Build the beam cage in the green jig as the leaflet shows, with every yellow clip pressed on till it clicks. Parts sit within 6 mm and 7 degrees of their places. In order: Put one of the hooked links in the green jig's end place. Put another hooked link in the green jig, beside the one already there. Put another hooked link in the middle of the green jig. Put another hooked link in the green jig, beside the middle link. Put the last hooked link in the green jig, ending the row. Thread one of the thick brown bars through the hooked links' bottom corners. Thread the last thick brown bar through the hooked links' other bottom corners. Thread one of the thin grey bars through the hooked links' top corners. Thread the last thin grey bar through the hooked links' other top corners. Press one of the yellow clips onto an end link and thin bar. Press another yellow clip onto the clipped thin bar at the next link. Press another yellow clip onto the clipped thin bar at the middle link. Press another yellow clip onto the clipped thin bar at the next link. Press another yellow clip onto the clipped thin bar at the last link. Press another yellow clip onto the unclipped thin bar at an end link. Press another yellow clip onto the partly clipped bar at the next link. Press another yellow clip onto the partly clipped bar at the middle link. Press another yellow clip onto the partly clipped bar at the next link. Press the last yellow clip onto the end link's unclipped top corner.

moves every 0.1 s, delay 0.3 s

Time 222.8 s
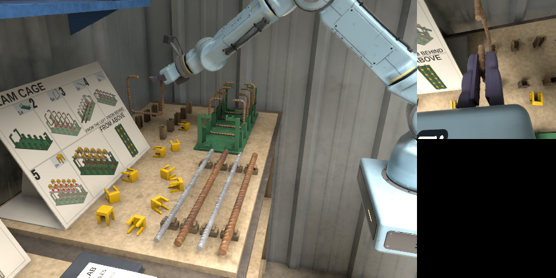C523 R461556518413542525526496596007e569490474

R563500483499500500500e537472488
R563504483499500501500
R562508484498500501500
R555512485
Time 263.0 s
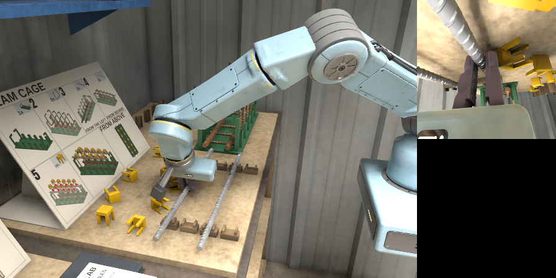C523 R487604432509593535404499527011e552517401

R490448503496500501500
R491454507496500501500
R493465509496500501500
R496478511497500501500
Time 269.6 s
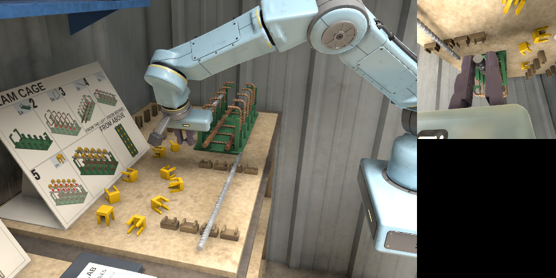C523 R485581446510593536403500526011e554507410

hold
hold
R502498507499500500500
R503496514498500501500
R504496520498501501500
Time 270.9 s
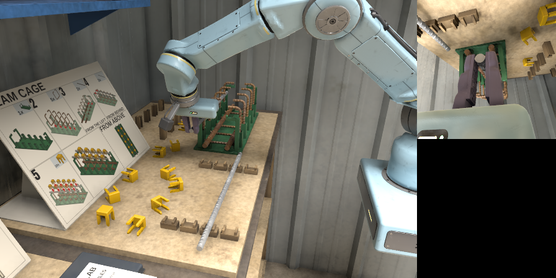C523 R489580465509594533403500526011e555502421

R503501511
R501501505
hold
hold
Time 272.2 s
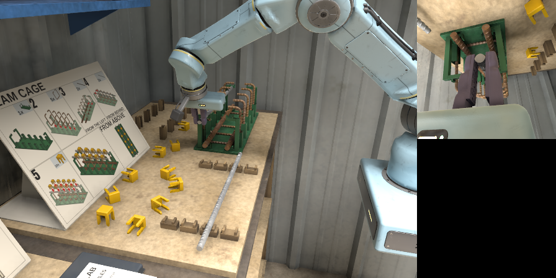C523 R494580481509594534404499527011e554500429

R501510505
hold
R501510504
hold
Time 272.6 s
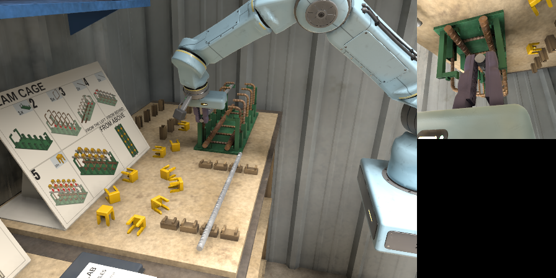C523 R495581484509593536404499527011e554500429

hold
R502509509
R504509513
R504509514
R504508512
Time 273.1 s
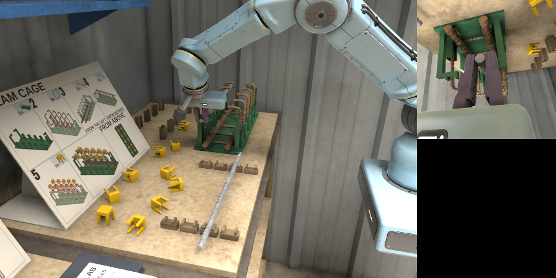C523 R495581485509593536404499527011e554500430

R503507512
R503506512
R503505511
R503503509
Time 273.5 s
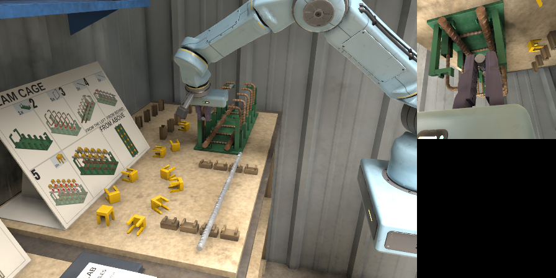C523 R496581490509593535404499527011e554500432

R502503506
R501503503
hold
hold
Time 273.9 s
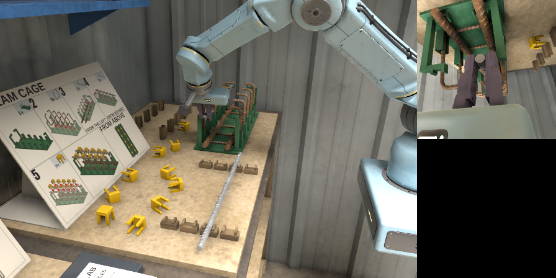C523 R497581493509593535404499527011e554500434

R500503501500500500510
R500503501500500500507
hold
hold
R499500500
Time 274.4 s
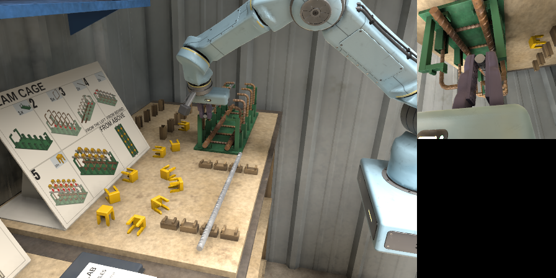C523 R497581493509593535404499527018e554500434

R498500500
R498500500
hold
hold
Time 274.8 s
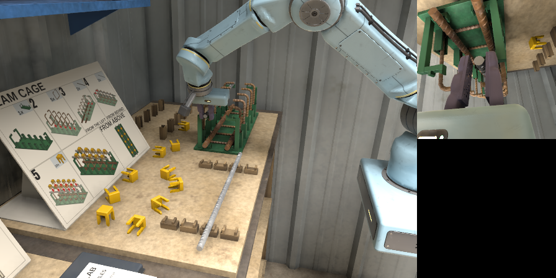C523 R497582493509593535404499527018e553500434

hold
R498496495
R497491489
R496487482
R495485475500500500504
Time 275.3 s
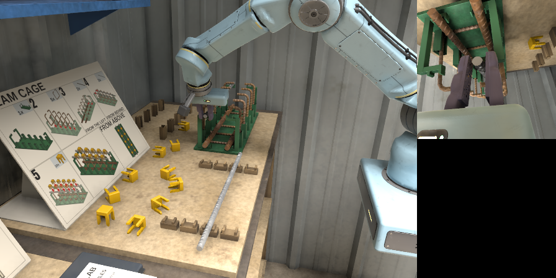C523 R496581493509593535404499527018e553500434

R498489463
R503497454
R508505446
R511511442
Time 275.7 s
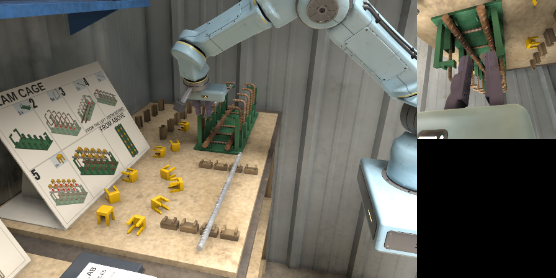C523 R495575481509593535404499527022e556497428

R512516442
R513519442
R513522443
R513524445
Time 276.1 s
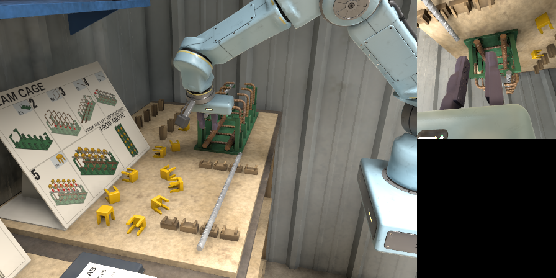C523 R499580457509593535404499527022e562496413

R511526454
R509526464
R506522477
R503515488
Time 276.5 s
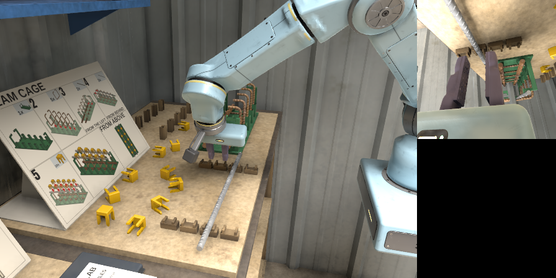C523 R505590433509593536404499527022e567499399

R501507496
hold
R500500500
hold
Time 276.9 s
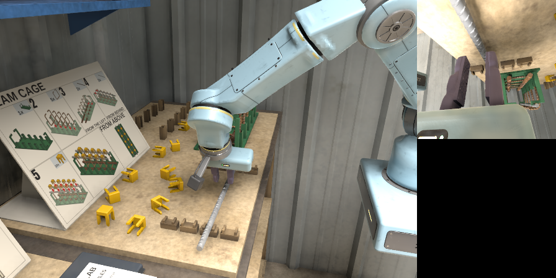C523 R507597426509593535404500527022e566503395

R500501500
R500505501
R501510501
R501514500
R502517499500501499500
R502516499
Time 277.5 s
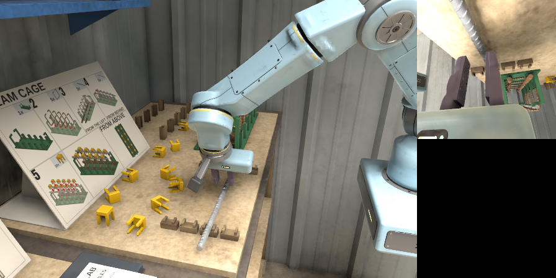C523 R507599427509593535404500527022e566504394

R502512500500500500500
R502506500
hold
hold
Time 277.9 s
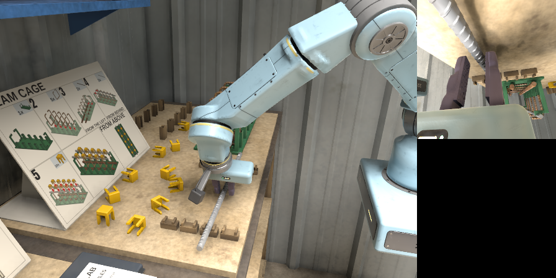C523 R507605426511593535404500527022e564507393

R500499500500500500478
hold
R500500500
hold
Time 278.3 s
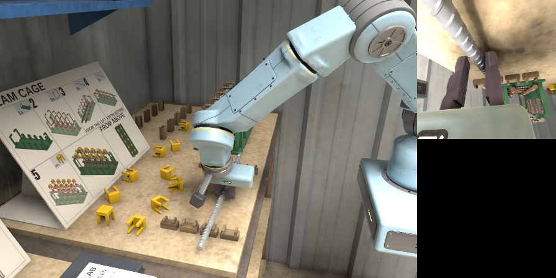C523 R508606426510593535404500527022e563508393

hold
hold
hold
hold
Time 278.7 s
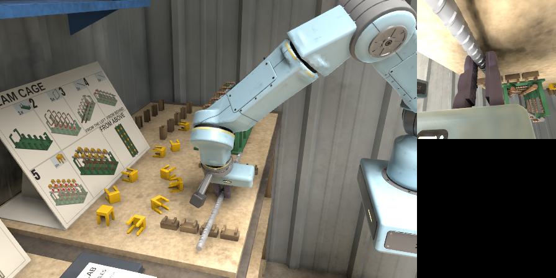C523 R508606426510593535404500527011e564508393

R500494500
R499486500
R497473500499500501500
R493462500498500501500
R487452502497500501500
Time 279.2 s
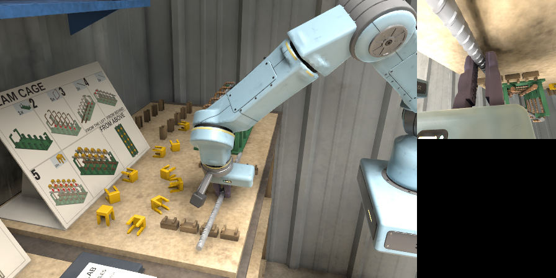C523 R508605426510593535404500527011e564506393

R482449505496500501500
R483454509496500501500
R486465511496500501500
R492480512497500501500
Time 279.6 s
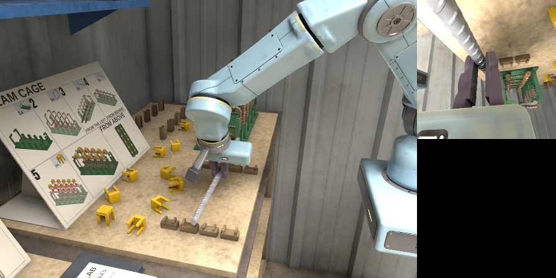C523 R504587427509594532404500527011e568497400

R497490511498500500500
R499496506499500500500
hold
hold
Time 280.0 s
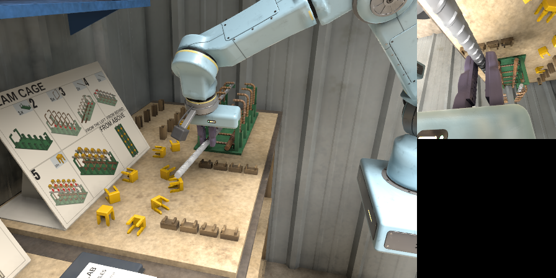C523 R499574432507596526404500527011e568493406

hold
R502500506
R504501513501499500500
R506501520
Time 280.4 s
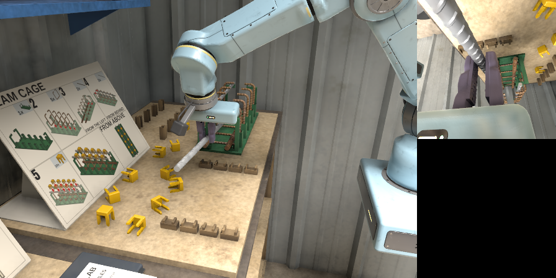C523 R499574433507596526404500527011e568493407

R507502523
R508502527
R508502529
R510502532
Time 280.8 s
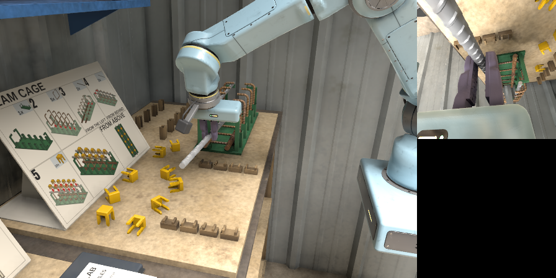C523 R501575441507596526403500526011e568491410

R511503536
R511503539
R510503539
R511502539
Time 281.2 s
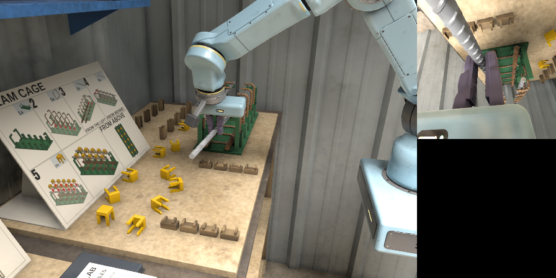C523 R505577455507596526403500526011e568489416

R511502539
R511503539
R511503538
R509503531501501500500
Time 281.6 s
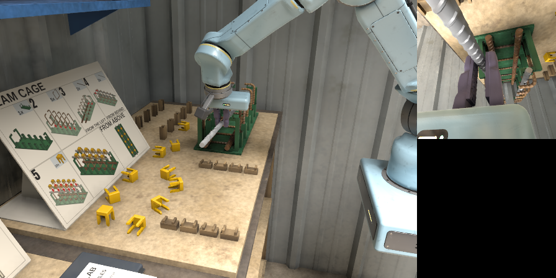C523 R510578473507596526403500526011e567488425

R506502522502501499500
R503501512504500499500
R502501506505500499500
R501502502505500498500
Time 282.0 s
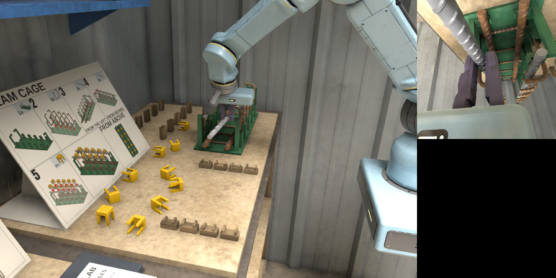C523 R513580486507596527404500527011e565488432

R500502501506500498500
hold
hold
hold
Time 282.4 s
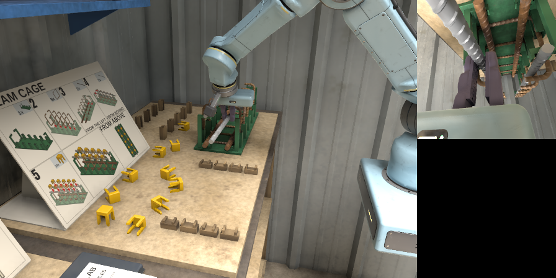C523 R514581488509593535404500527011e563490429

R500501500500500500511
hold
hold
hold
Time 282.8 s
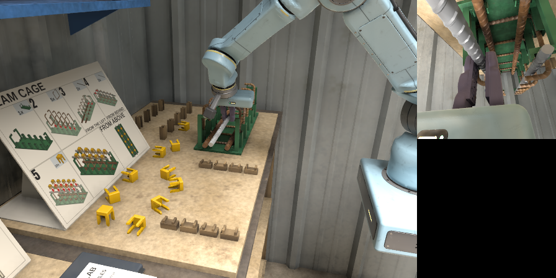C523 R514581488509593536404499527011e563490428

hold
R498500500
R496500501
hold
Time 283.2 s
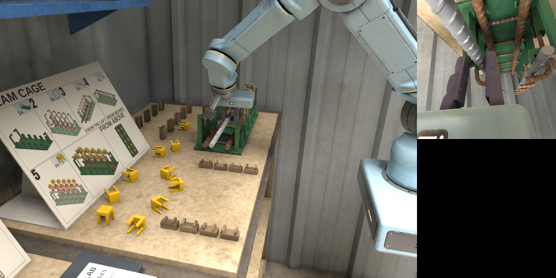C523 R514582488509593536404500527022e563491428

hold
hold
R498500494
R495499486
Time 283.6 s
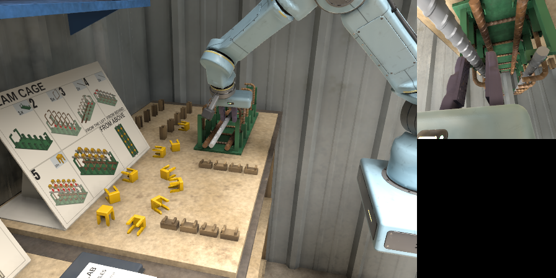C523 R513582488510593536404500527022e562491428

R492499474501500500500
R490500465
R488500457
R487500453
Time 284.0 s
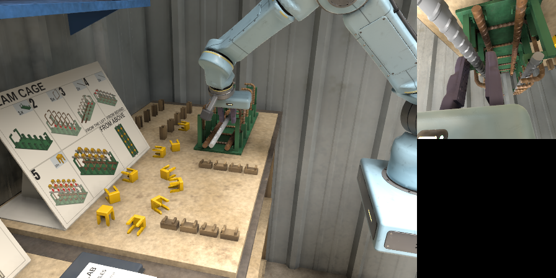C523 R511581482509593536404499527022e563492424

R487501452
R487501452
R487501454
R488501458
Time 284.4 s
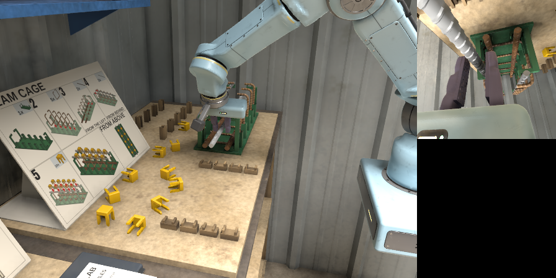C523 R505581462510593537404499527022e564494413

R492501470
R495501482
R498500492
R499500497
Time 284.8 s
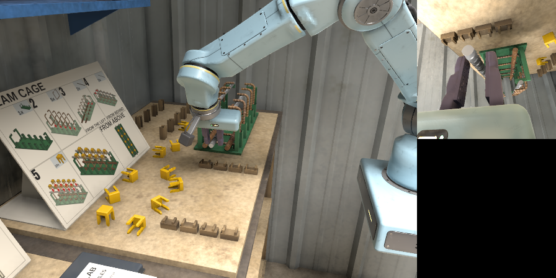C523 R501582445510592537404500527022e565498405

hold
hold
R502500500
R503500499500500500478
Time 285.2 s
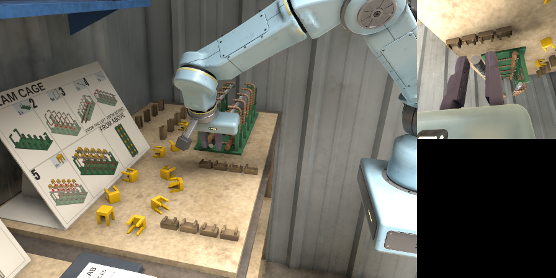C523 R500582442510593537404500527022e565498404

R502500499
R501500499
hold
hold
hold
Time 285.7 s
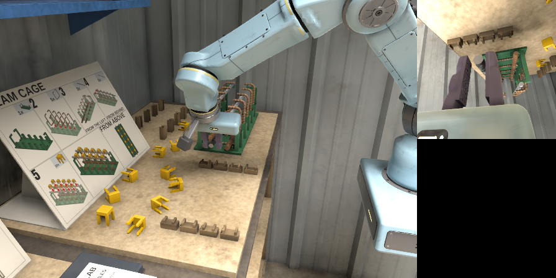C523 R501582442510593537404500527011e565498404

hold
hold
R502498507499500500500
R504496514497500500500
